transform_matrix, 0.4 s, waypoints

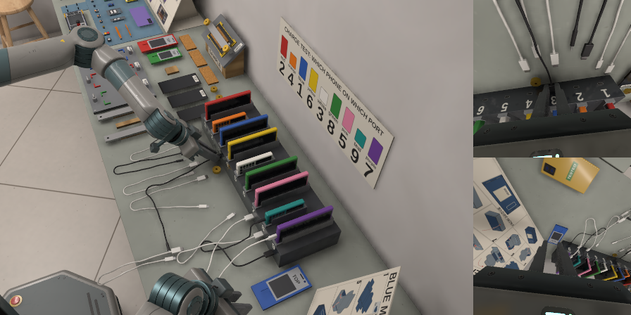R 593 -452 210, 51 14 -85, -26 96 0, 25. L 743 107 36, 60 1 -80, -1 100 0, 15. Base. Camera 435 -800 1122, 26 60 -75, 92 -40 0
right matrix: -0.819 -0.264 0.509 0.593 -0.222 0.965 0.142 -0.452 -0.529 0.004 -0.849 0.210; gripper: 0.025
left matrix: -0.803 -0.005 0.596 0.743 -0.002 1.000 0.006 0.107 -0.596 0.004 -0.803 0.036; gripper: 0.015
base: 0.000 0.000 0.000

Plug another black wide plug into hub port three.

right matrix: -0.819 -0.263 0.509 0.593 -0.222 0.965 0.142 -0.452 -0.529 0.004 -0.849 0.210
left matrix: -0.806 -0.005 0.592 0.743 -0.006 1.000 0.001 0.106 -0.592 -0.003 -0.806 0.036; gripper: 0.026
